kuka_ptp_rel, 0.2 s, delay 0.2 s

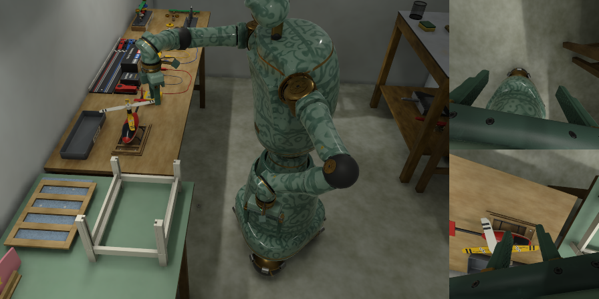R joints 102 11 -69 78 139 -141 -72, 553 -34 979, 0 0 -100, -22 97 1, 38. L joints 77 89 -120 132 61 -61 -52, 248 381 666, -1 0 -100, 79 -62 -1, 110. Torso joints 217. Base. Camera 615 1197 1768, -20 -74 -65, -97 24 2

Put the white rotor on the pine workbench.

R: PTP_REL {A1 0.01, A2 0.03, A3 0.00, A4 0.06, A5 0.02, A6 0.01, A7 0.02}
SET_base({forward 19.4, left -2.6, turn_left -0.81})
